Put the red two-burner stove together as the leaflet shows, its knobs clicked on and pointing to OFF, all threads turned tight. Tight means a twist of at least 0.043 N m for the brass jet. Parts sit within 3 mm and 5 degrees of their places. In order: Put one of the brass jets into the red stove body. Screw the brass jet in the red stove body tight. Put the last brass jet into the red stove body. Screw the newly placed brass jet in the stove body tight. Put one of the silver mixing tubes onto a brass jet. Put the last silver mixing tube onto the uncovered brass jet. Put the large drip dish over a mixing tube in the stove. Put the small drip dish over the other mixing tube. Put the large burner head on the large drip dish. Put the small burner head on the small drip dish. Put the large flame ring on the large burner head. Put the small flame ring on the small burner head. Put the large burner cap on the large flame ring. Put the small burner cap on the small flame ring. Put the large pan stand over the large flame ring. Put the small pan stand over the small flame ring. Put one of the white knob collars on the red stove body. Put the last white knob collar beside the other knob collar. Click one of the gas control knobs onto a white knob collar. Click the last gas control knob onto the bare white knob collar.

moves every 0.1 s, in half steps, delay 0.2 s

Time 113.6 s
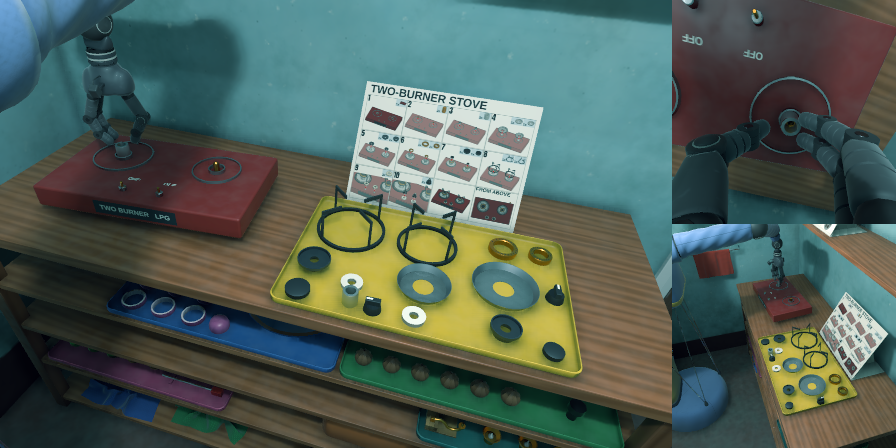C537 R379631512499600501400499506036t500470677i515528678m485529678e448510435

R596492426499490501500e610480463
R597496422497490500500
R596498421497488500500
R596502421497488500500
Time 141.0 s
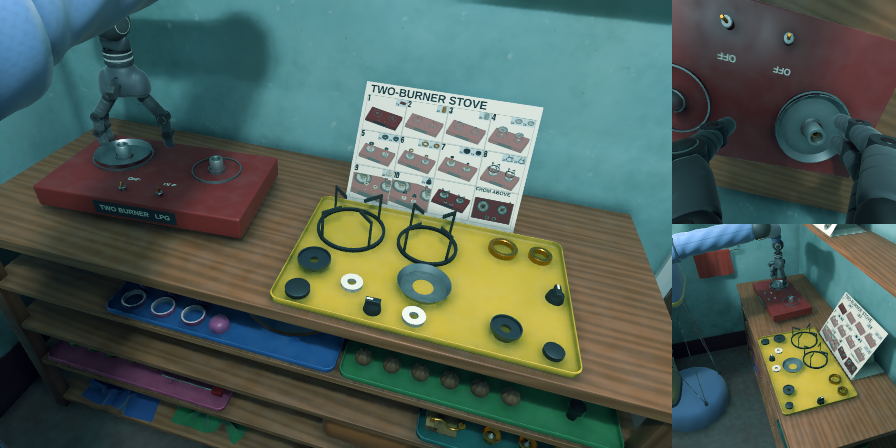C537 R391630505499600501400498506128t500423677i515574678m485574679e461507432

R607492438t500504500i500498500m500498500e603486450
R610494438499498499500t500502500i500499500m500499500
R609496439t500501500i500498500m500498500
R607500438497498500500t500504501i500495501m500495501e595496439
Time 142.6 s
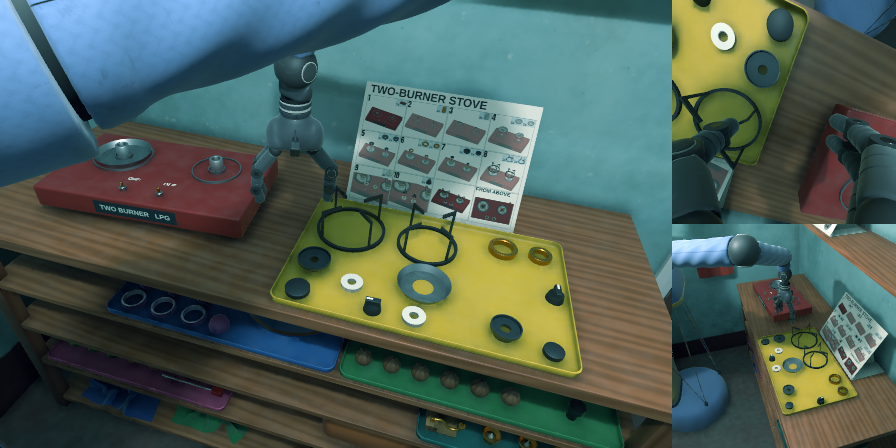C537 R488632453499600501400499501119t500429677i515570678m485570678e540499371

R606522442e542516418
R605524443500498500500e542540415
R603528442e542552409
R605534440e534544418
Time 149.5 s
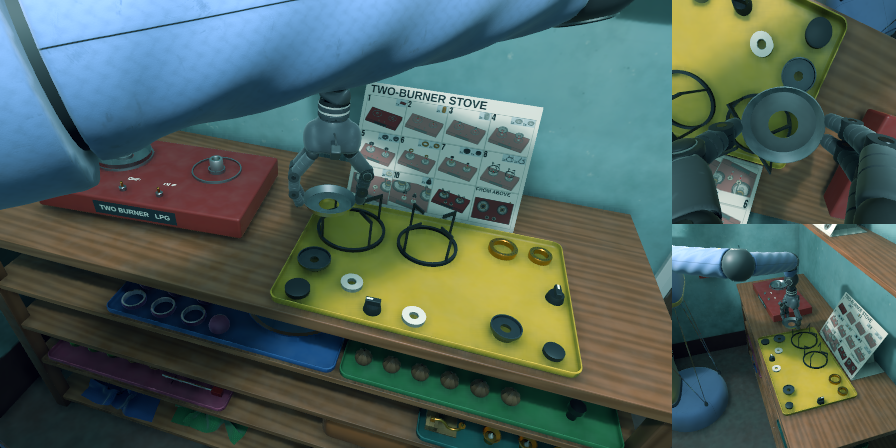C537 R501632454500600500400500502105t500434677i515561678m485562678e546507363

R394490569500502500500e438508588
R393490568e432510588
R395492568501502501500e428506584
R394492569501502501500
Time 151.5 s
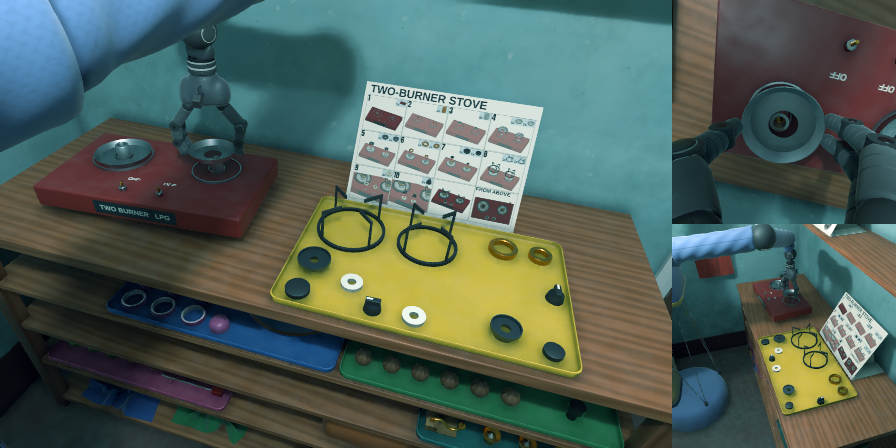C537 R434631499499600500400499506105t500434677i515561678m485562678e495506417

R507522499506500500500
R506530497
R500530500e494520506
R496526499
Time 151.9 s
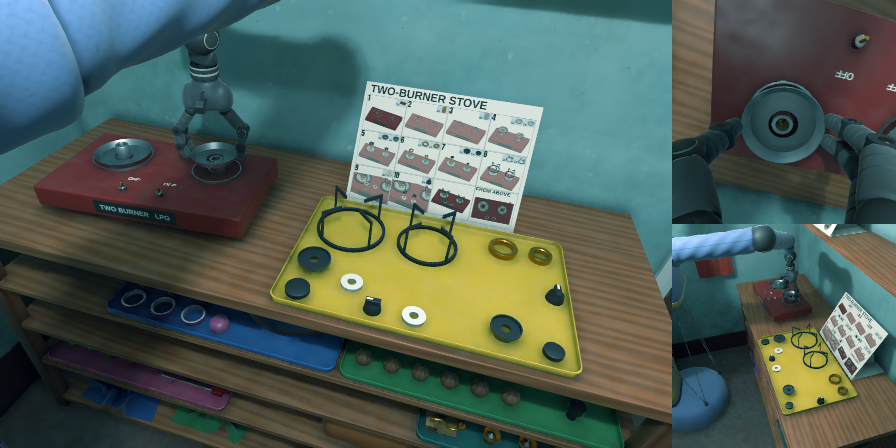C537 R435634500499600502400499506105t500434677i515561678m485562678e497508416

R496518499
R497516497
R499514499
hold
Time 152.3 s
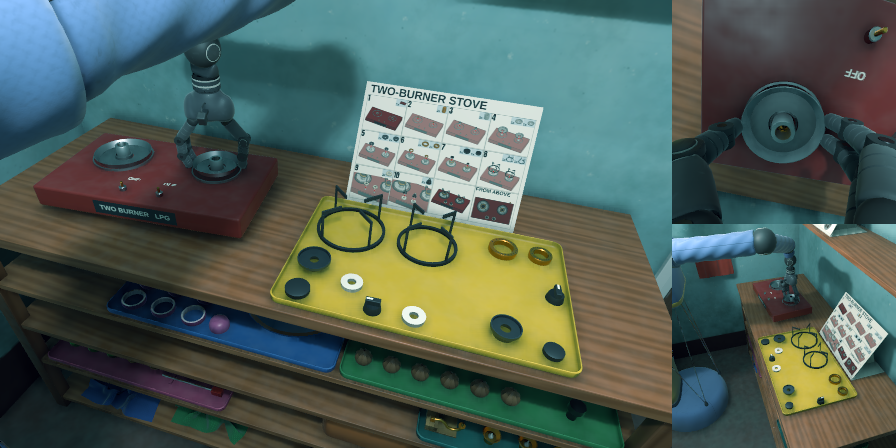C537 R435640500499600502400499506105t500434677i515561678m485562678e496511417

hold
hold
hold
hold
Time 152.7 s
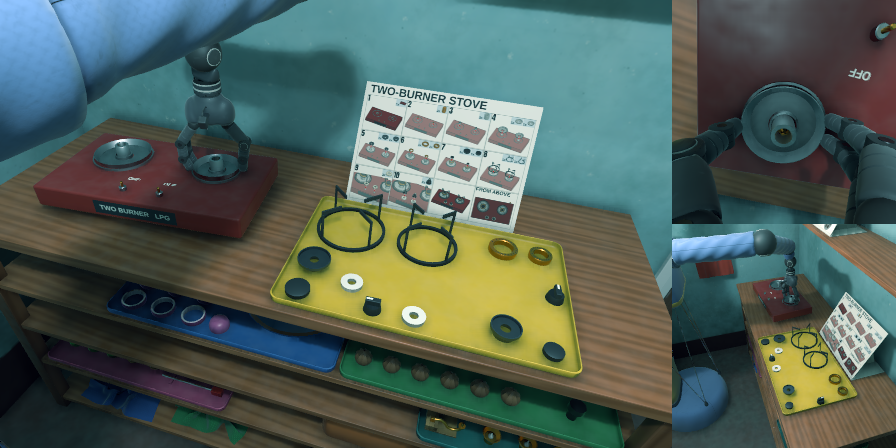C537 R435642500499600502400499506105t500434677i515561678m485562678e496513417

Rt500503500i500498500m500497500
Rt500499500i500500501m500500501
Rt500498500i500502500m500502500
R497494497t500497500i500503500m500503500
R497484497t500496500i500504500m500504500
R497474500t500495500i500507500m500506500
R497472500t500497500
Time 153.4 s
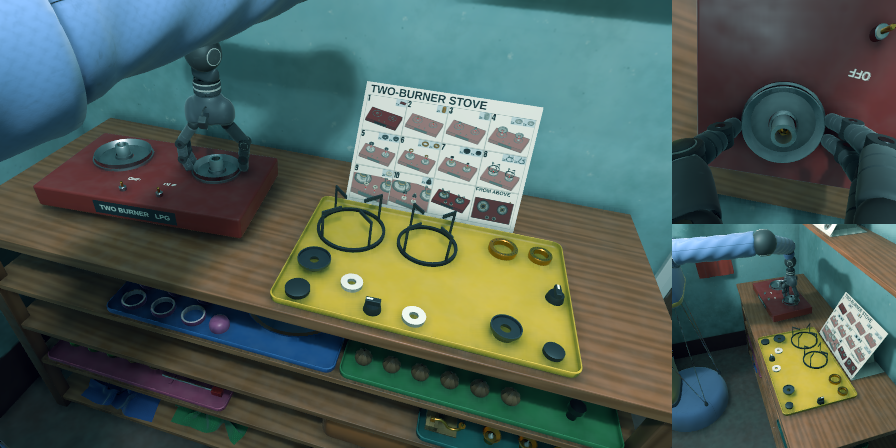C537 R435641499499600502400499506109t500432677i515563678m485564678e496513417

R497478500t500499500
R499486499
hold
hold
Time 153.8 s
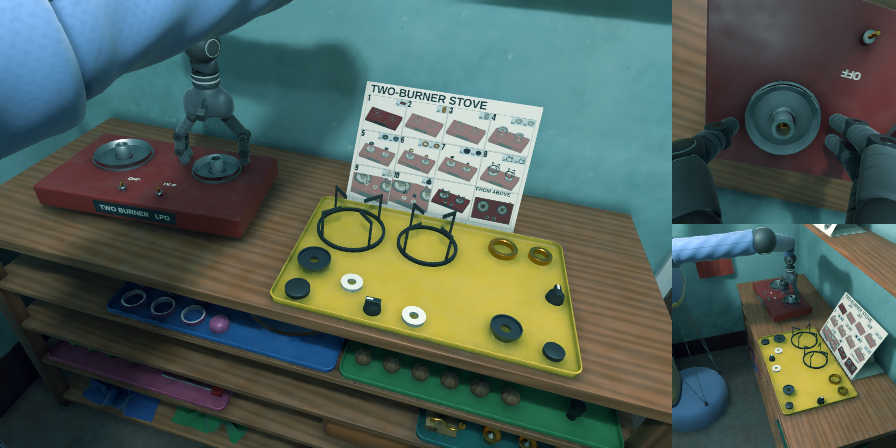C537 R435637500499600503400499506119t500428677i515570678m485569678e497510416

hold
hold
R511482483500510500500t500506500i500496500m500497500
R527466465499522499500t500514500i500489500m500489500
R545466446499532499500i500489500e552484462
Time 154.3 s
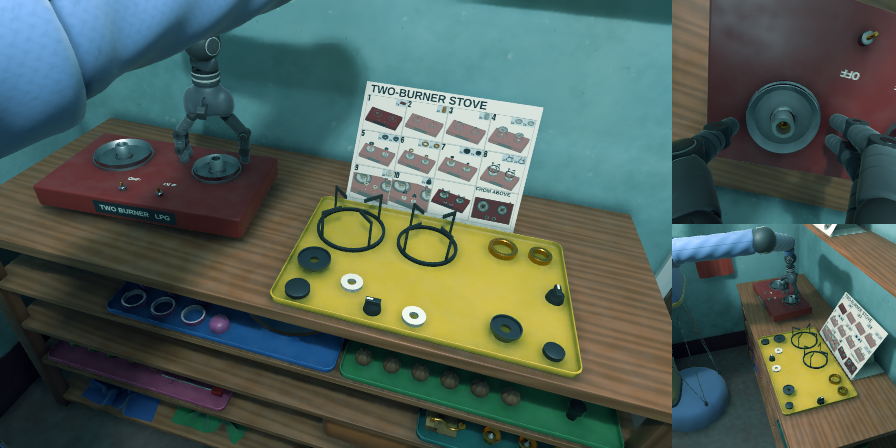C537 R436636500499600502400499506119t500428677i515570678m485569678e497510416

R558478433500538500500i500489500m500489500
R571492421500546500500t500503500i500488500m500489500
R578504411497554500500t500503500i500495500m500496500
R581514408497556500500t500505500i500495500m500495500e581518425
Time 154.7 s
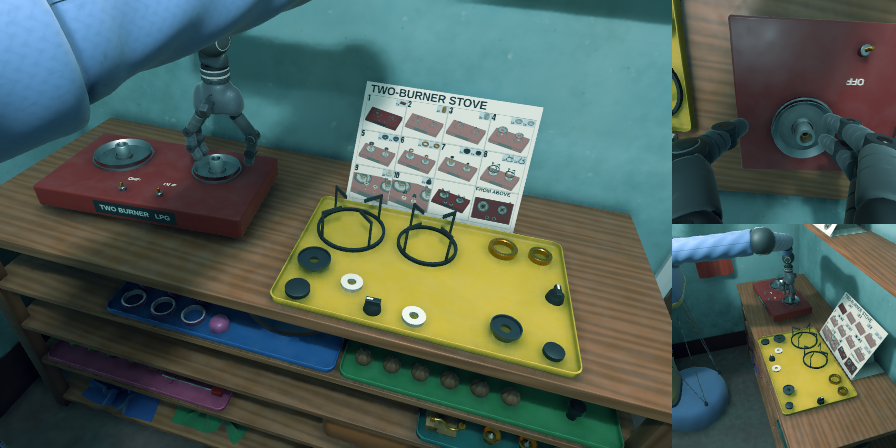C537 R445631489500600503404499528095t500441677i515558678m485558678e509507407

R581520408497556500500t500497500i500499500m500499500
R579526407497556500500t500499500i500495500m500495500
R581530408497554500500t500504500i500498500m500498500
R579534409497554500500t500504500e565530412
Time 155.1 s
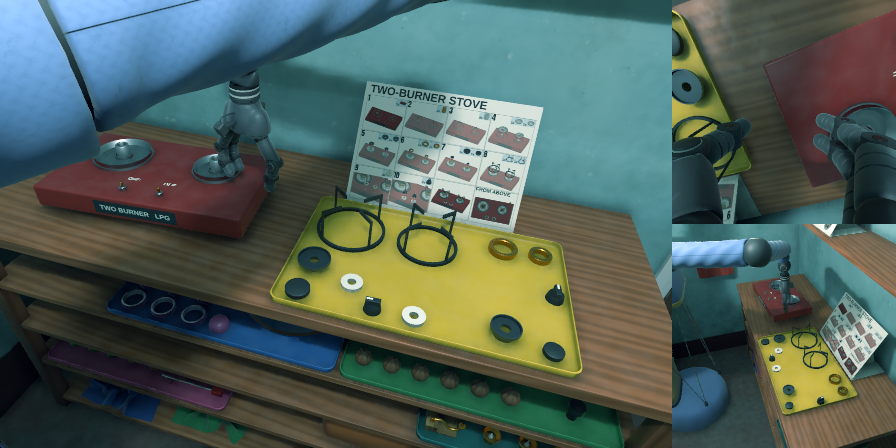C537 R463633470500600502424499565085t500444677i515551678m485552678e528510390

R576538412497552500500t500505500e561530411
R571542418497548500500t500501500i500499500m500498500e552532417
R564540425497544500500t500504500i500496500m500496500e547530422
R551534441500536500500t500502500i500501500m500500499
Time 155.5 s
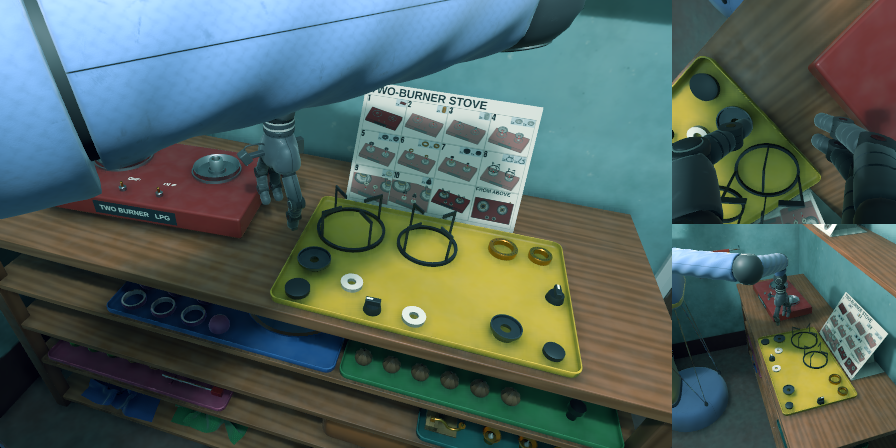C537 R481641450501600501456499590080t500447677i515549678m485550678e543517370

R538528453500528500500t500501500i500501500m500501500
R524518470500518500500i500502500m500502500
R516510482499512499500
R508504489499506499500
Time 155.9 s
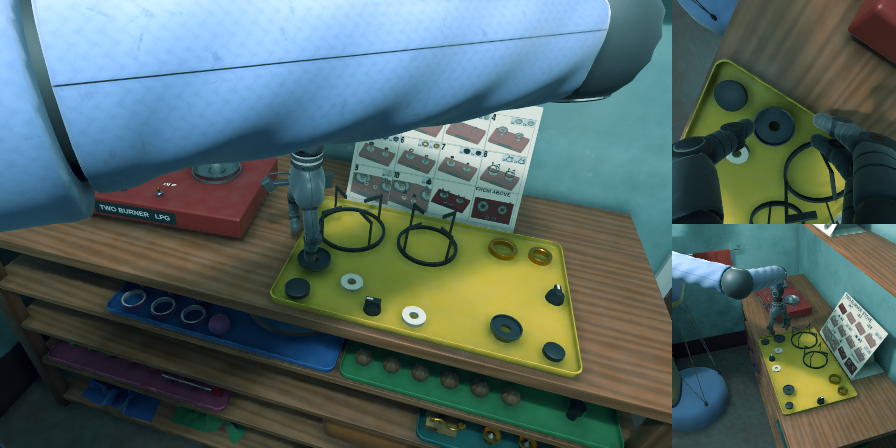C537 R493650437500600501483499598077t500449677i515549678m485548678e551523355

R506502492500504500500
hold
hold
hold
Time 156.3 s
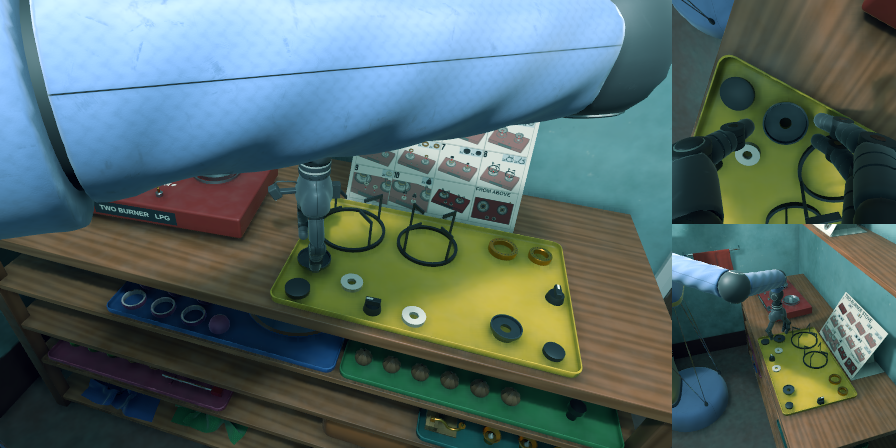C537 R496652434500600500489500599077t500449677i515549678m485549678e552524351

hold
hold
R499512501
R501526504
R501530501
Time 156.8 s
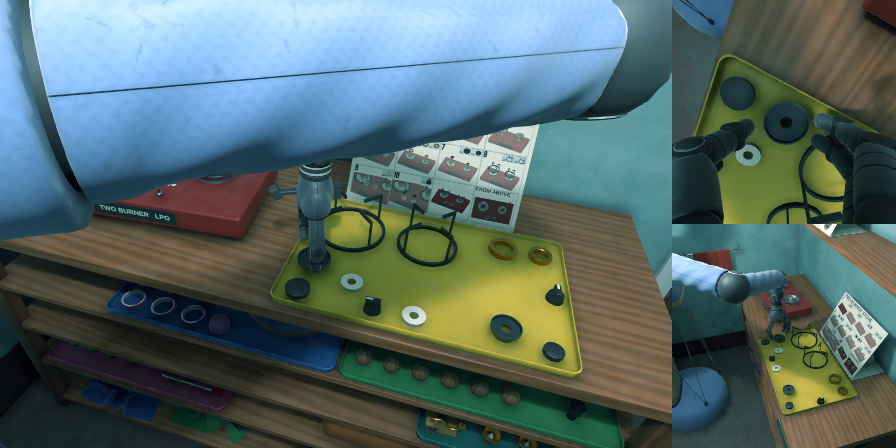C537 R496652434500600500489500599077t500449677i515549678m485549678e552524351

R500522500
R499510499500500500500
hold
R496498499
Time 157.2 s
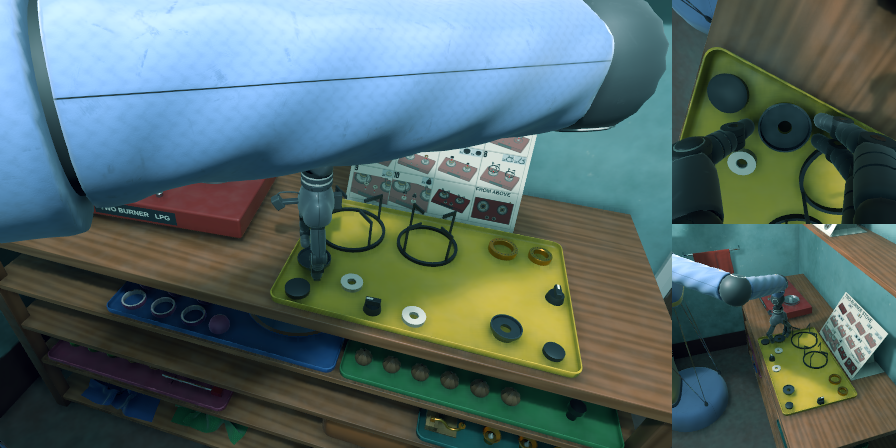C537 R497658434500600500489500599077t500449677i515549678m485549678e552528352

hold
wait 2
Rt500505500i500495500m500495500
hold
Rt500505500i500495500m500495500
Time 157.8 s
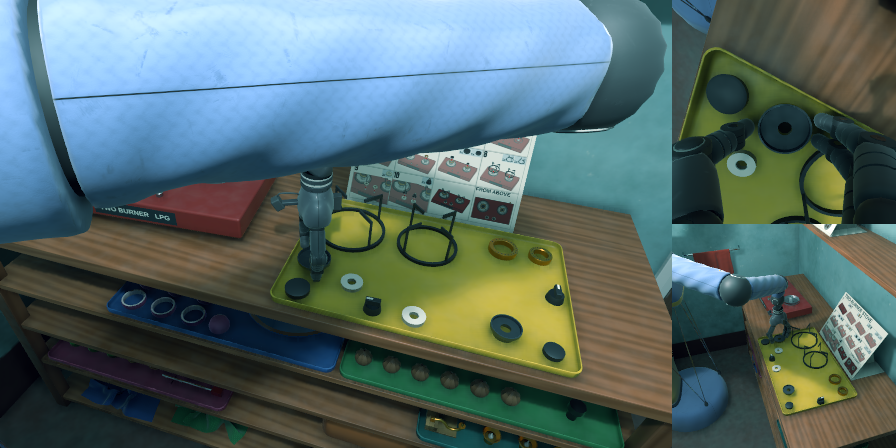C537 R497659434500600500489500599077t500449677i515549678m485549678e552528353

Rt500505500i500495500m500495500
Rt500505500i500495500m500495500
Rt500501500i500495500m500500499
Rt500503499i500498499m500498499
Rt500508498i500495499m500494499
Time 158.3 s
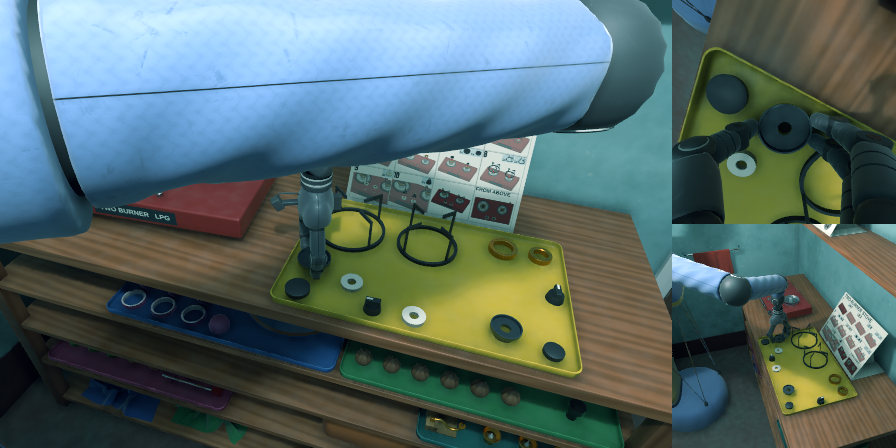C537 R497659434500600500489500599065t500455677i515542678m485544678e552528353

Rt500511498i500493499m500492499
hold
Rt500511498i500492499m500491499
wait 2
R497476500
R493456501
R480450511500494500500
R462452524500488500500
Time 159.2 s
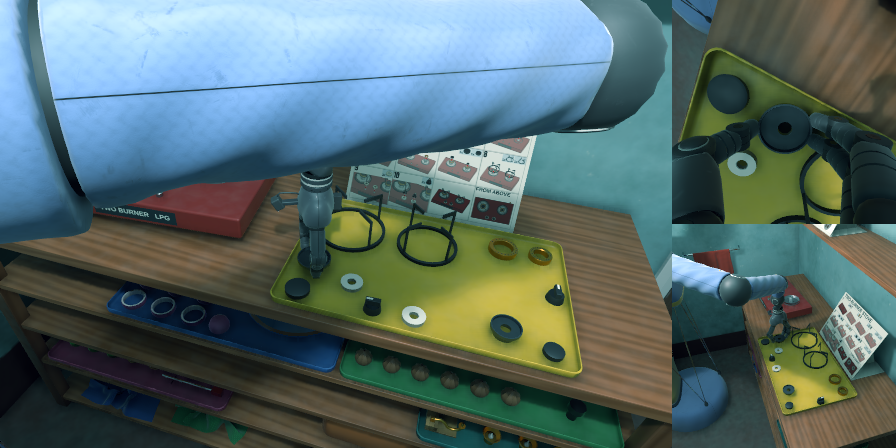C537 R497657434500600500489500599063t500457676i515542678m485543678e552527352

R438452542499480499500
R418450557499474499500e460474582
R405448566500470500500e452468591
R401450568500468500500e445470592
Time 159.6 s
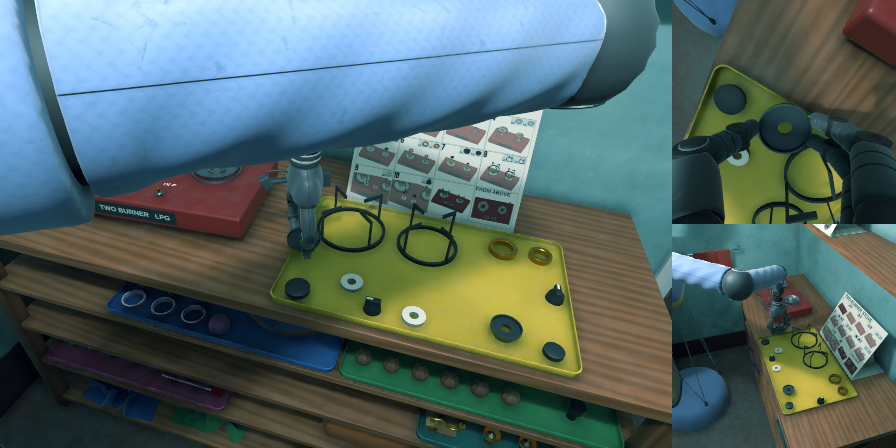C537 R489647439500600500481500598063t500457676i515542678m485543678e549523359

R397456569500466500500e431452600
R398466568500466500500e425450598
R397464572500466500500e419462595
R395474571500466500500e417482589
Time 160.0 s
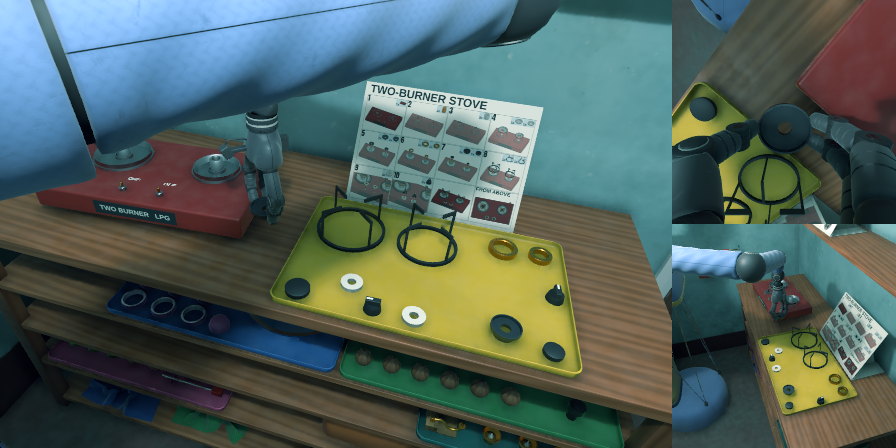C537 R468638454500600500458500591063t500457676i515542678m485543678e536515380

R394478572501466501500e412490585
R394480572503468500500e414492578
R394480572503466500500e407494576
R394484572500466500500e401496574
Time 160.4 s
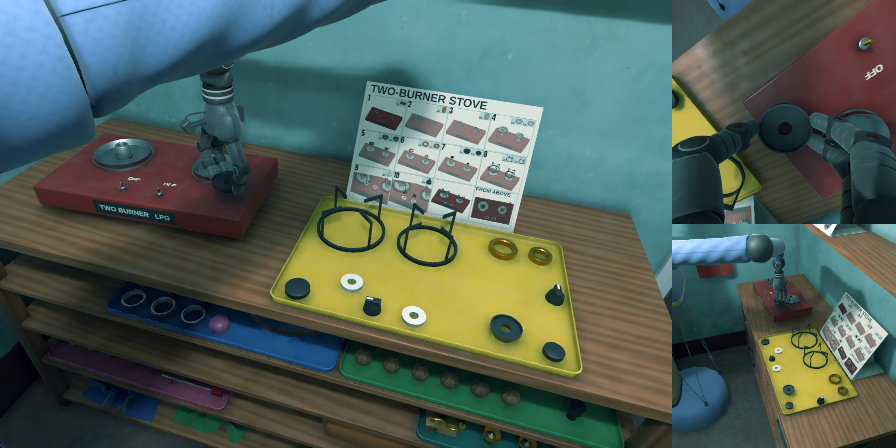C537 R445632471500600499436501577063t500457676i515542678m485543678e517508400

R393486574500466500500e397496569
R394488572503466500500e395494562
R393490574503466500500e391500558
R393490574503466500500e383502555
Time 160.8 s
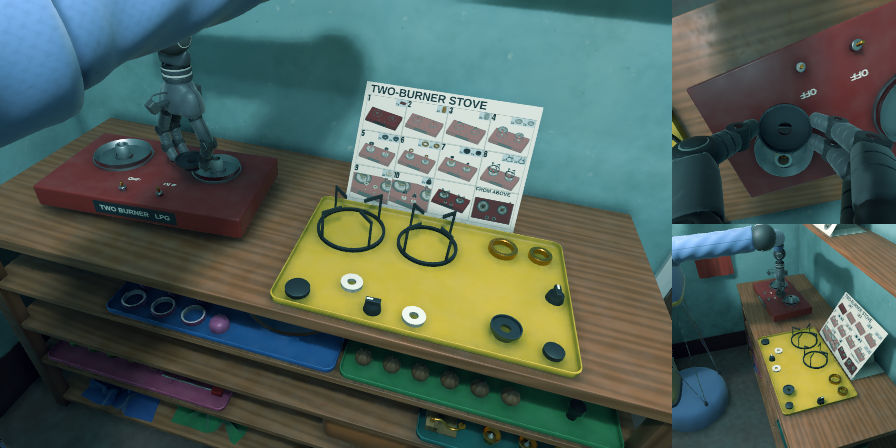C537 R422630487500600499419501558063t500457676i515542678m485543678e495506417

R394492572503466500500e376500551
R397494572503466500500
R405498567503470500500
R417500558503474500500
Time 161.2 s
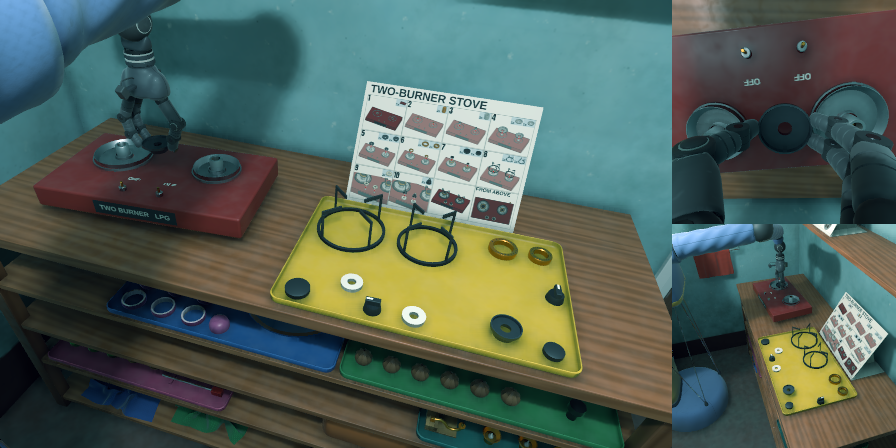C537 R399628503500600499406501535063t500457676i515542678m485543678e469505429

R432500545503478500500
R449500534501482501500
R465500524501488501500e443506509
R473500516503492500500e458504506
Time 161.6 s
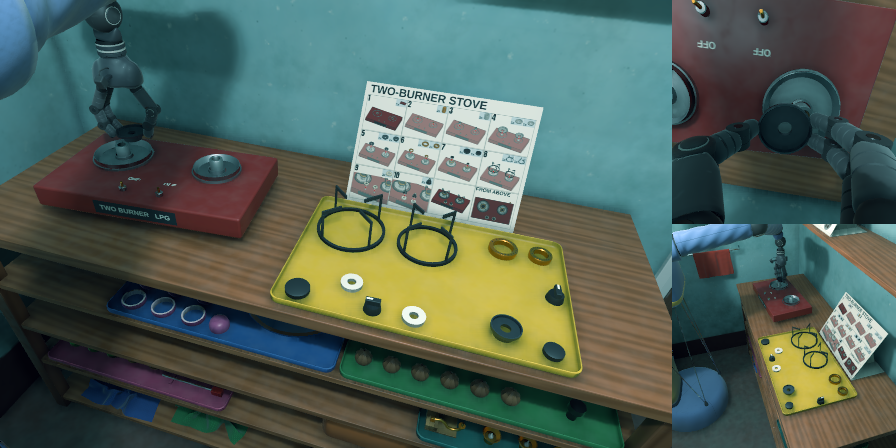C537 R381629516501600499401501515063t500457676i515542678m485543678e445507435

R483498509
R490498504503498500500
hold
R499496499
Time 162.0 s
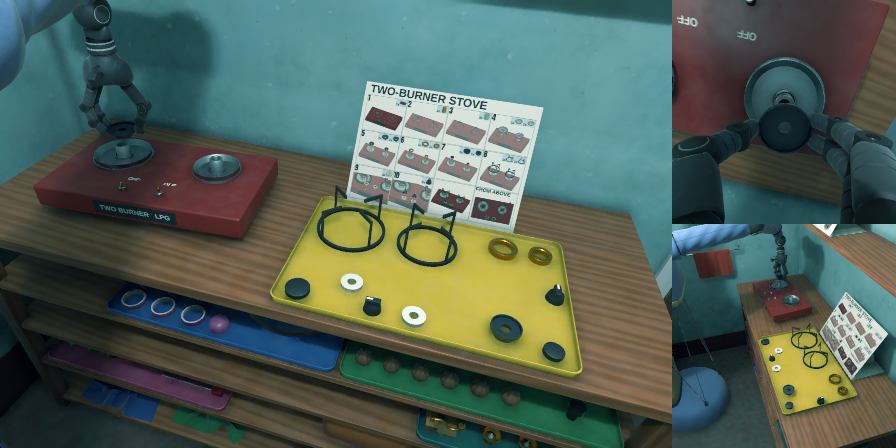C537 R375629521500600500400500508063t500457676i515542678m485543678e436507437

hold
hold
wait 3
R503498497
hold
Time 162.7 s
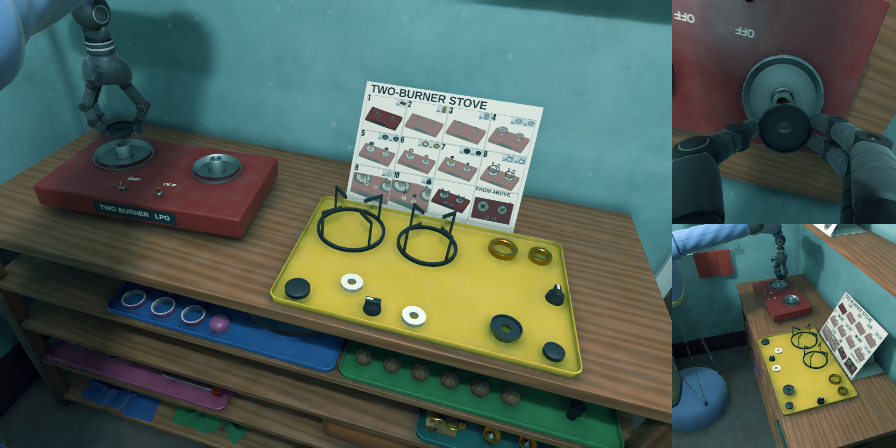C537 R374629521500600501400500507063t500457676i515542678m485543678e436507437

hold
hold
R501500484
R501504470499500501500
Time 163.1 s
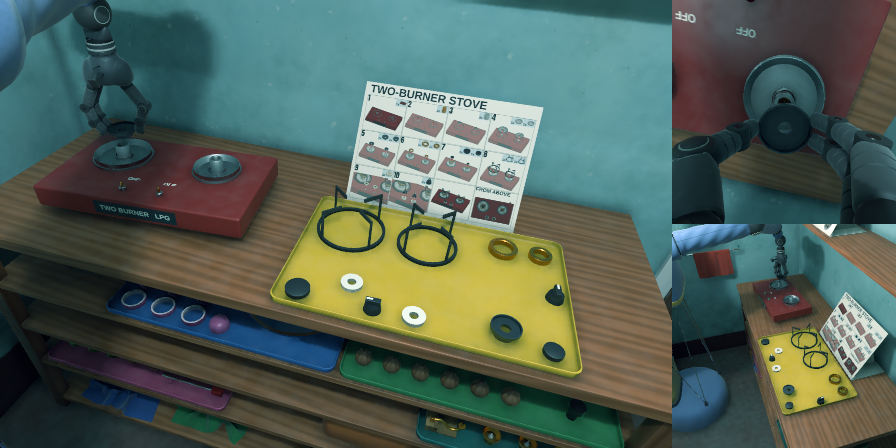C537 R375630521500600501400500507063t500457676i515542678m485543678e437507437

R503504466
R501504467
R501508479
R499514490
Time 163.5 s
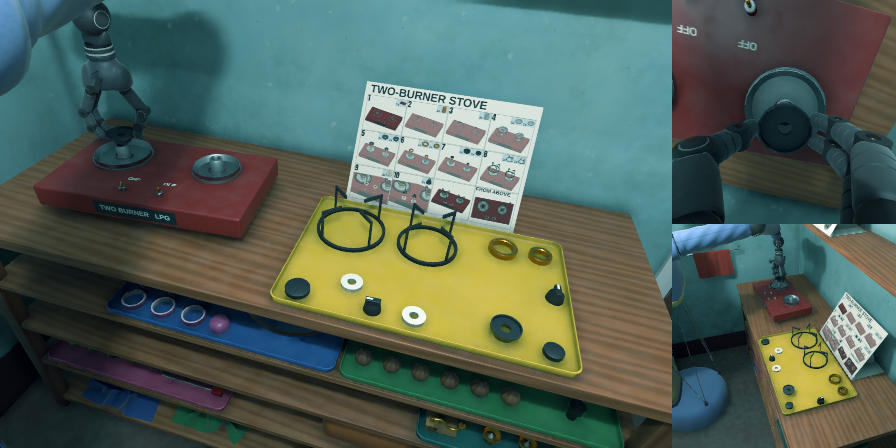C537 R375631515500600500400500507063t500457676i515542678m485543678e441507436

R499516496
R499514499
R499506499
hold
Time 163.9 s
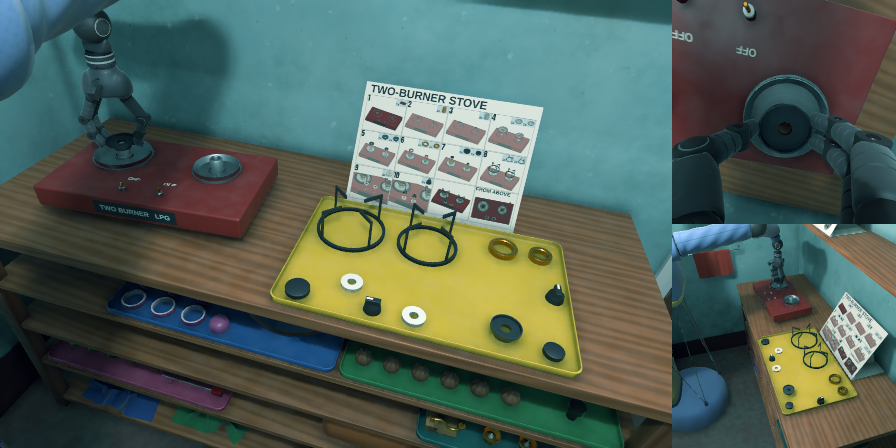C537 R376635514499600500400499507063t500457676i515542678m485543678e444509436

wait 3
R497500497
R496498499
hold
hold
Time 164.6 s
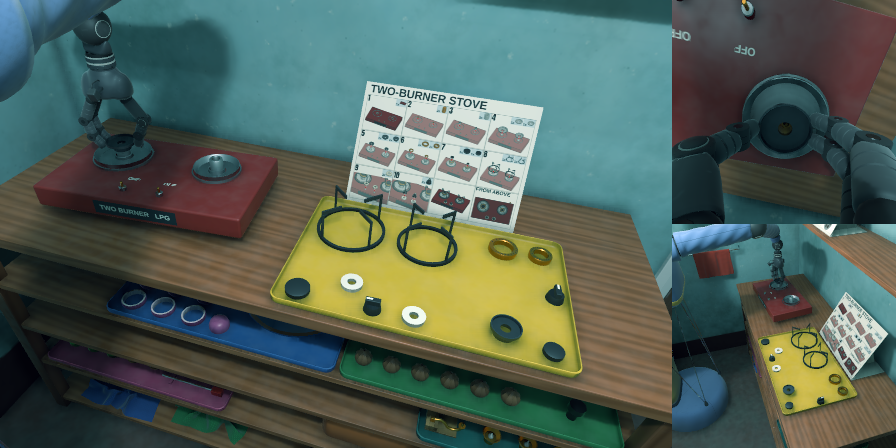C537 R375635514499600500400499507063t500457676i515542678m485543678e443510436

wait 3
Rt500505500i500496500m500496500
Rt500499500i500499500m500499500
Rt500499500i500501500m500501500
R499496499t500498500i500503500m500503500
R499486499t500497500i500504500m500504500
R499474499t500494500i500506500m500506500
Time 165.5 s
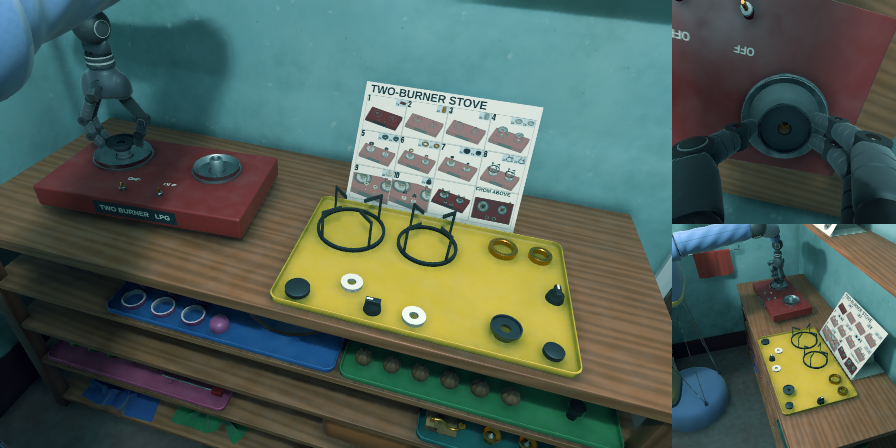C537 R375635514499600500400499507066t500455676i515543678m485544678e443510436

R499470499m500504500
R499474499t500497500
R500486497
hold
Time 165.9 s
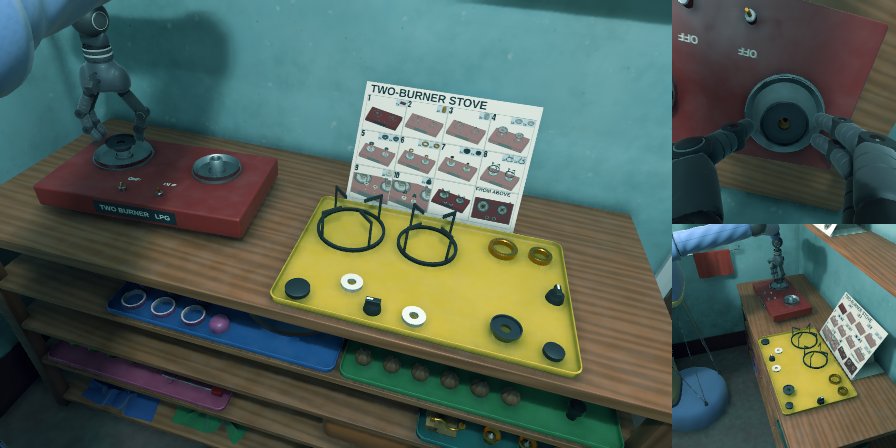C537 R375630514499600500400499507077t500450676i515549678m485549678e444508436

R499498499
hold
hold
hold
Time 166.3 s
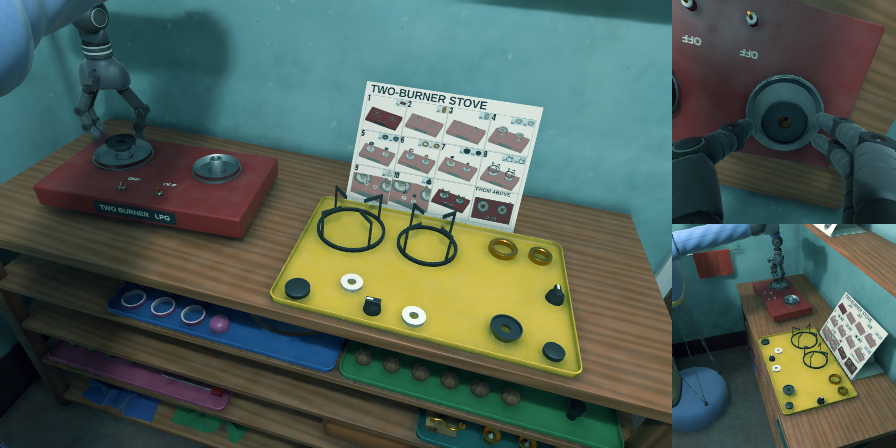C537 R375629514499600500400499507077t500449676i515549678m485549678e444507436

R521490484t500505500i500495500m500495500
R548484469
R576482452500498500500t500505500i500495500m500495500e585480480
R595484442t500502500i500499500m500499500e602480472
R606488436t500505500i500496500m500496500e613482463
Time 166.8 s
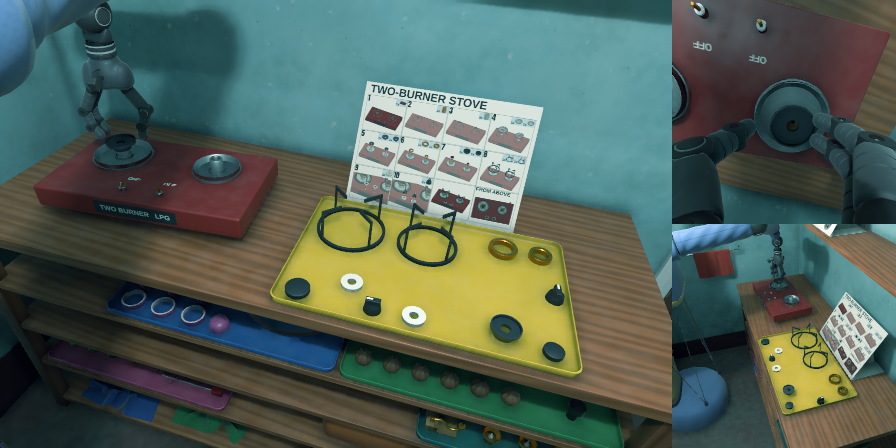C537 R380628511500600500400500507071t500453676i515546678m485546678e450505434

R606492433t500502500i500498500m500499500e613486457
R606494433t500505499i500495499m500495499e609488453
R605496435497498500500t500499500i500499500m500499500e603494450
R605500435e599494446
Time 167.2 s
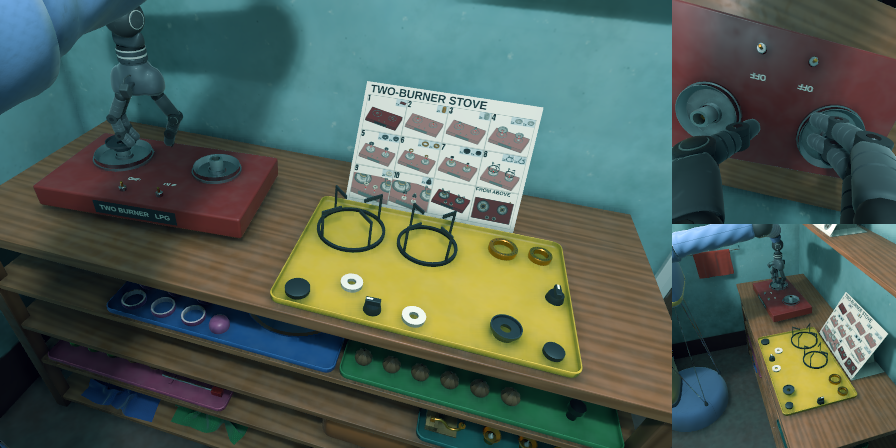C537 R402626498500600501400500506063t500457677i515543678m485543678e475500426

R605502435i500501500e593494443
R606504433m500501500e593496438
R605502435e592498433
R603504436499498499500e583498433
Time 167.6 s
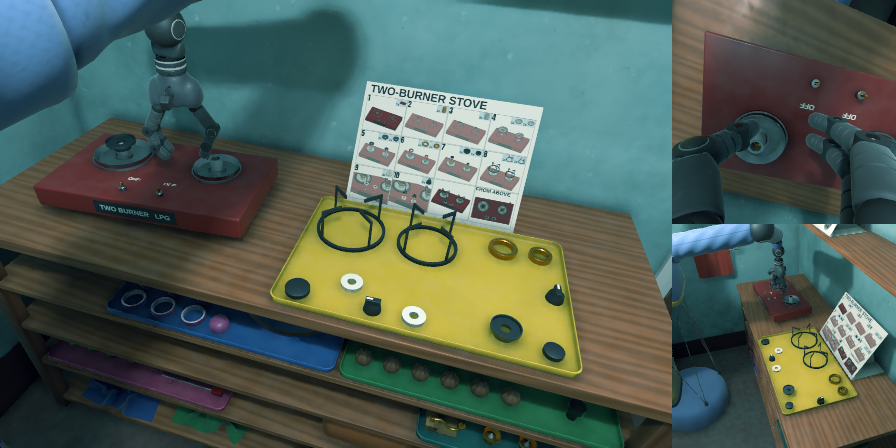C537 R425626484499600500400499505063t500457676i515542678m485542678e498497414

R603508436e582502429
R603510436e581506425
R605510435e575502422
R603508436
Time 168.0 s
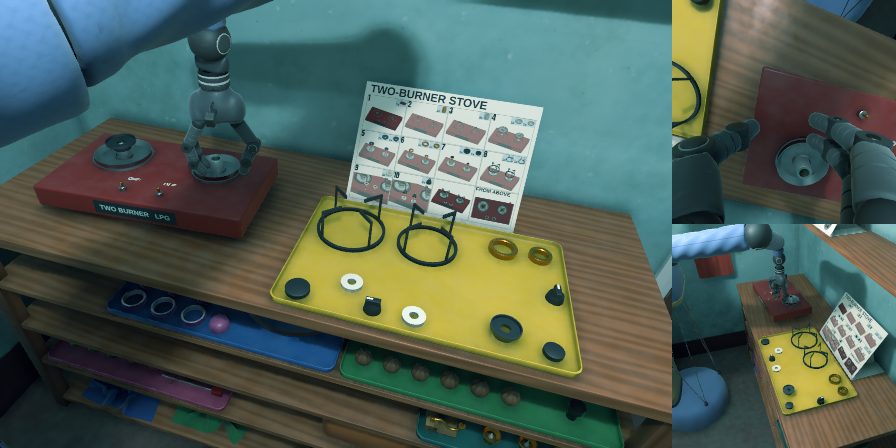C537 R449627470500600501400500505063t500456676i515542678m485542678e517496398

R603508436500498500500
R603510436e566506411
R606512436
R602512438
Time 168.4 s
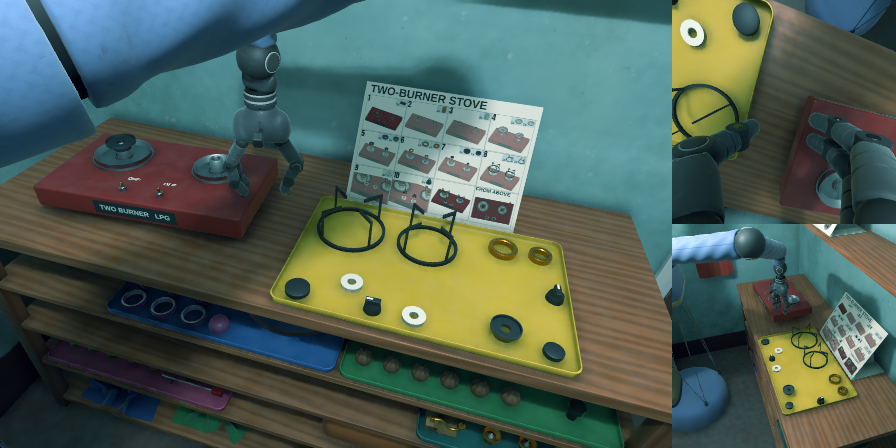C537 R472630456500600501400500504063t500456676i515542678m485542678e534497379

R603512436e552512408
R603512436e545510412
R603510436499498499500e542510409
R603512436e538518411
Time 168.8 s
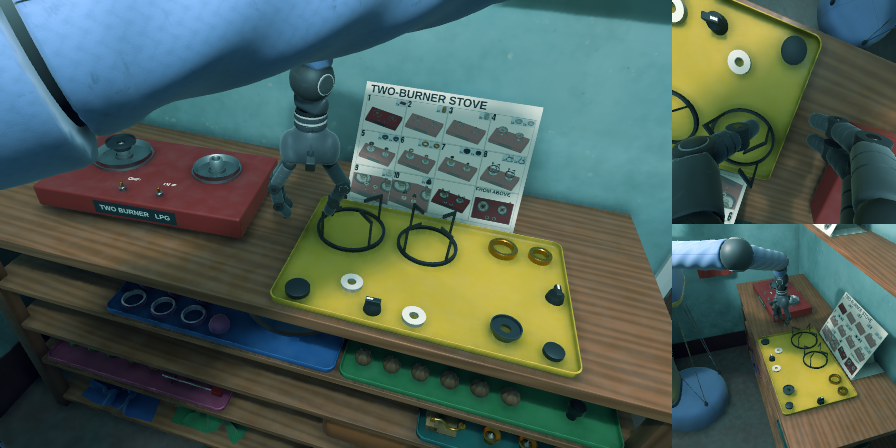C537 R496633442499600500400499504063t500456676i515542678m485542678e547498359

R605514438e541540400
R603514439e535542402
R603516436e527530411
R603514439501498499500
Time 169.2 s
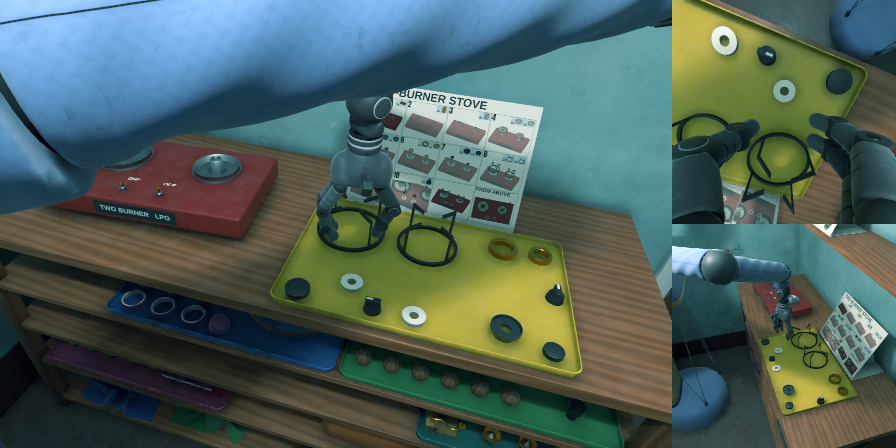C537 R519636428499600500400499503063t500456676i515542678m485542678e556503338

R602514438e518538414
R602518438e515540417
R602520438e510530428
R605520438e507520434
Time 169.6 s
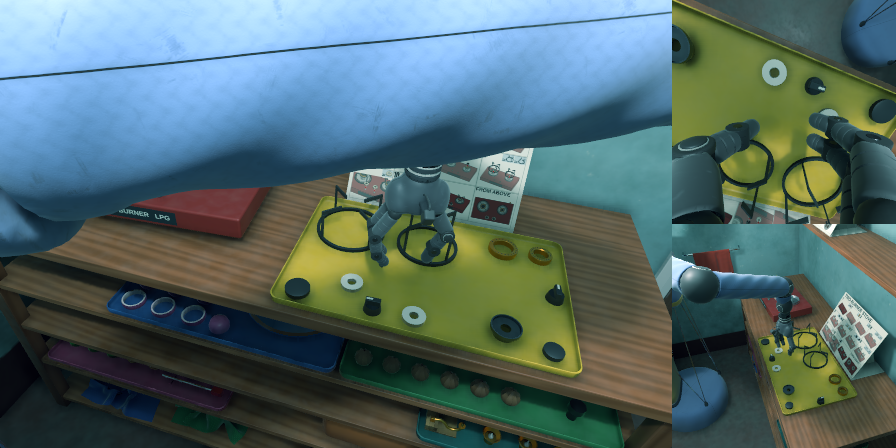C537 R543641414499600500400499502063t500456676i515542678m485542678e561509317

R602520438500498497500e504514445
R593522443e503518455
R585522449e501532462
R569518459e503528466
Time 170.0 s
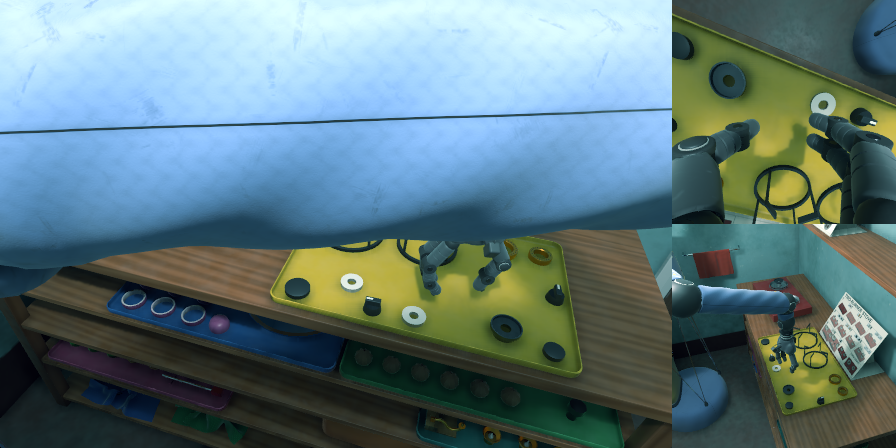C537 R566646401499600500400499501063t500456676i515542678m485542678e563514302

R552512467
R533508479
R520506486
R511500492
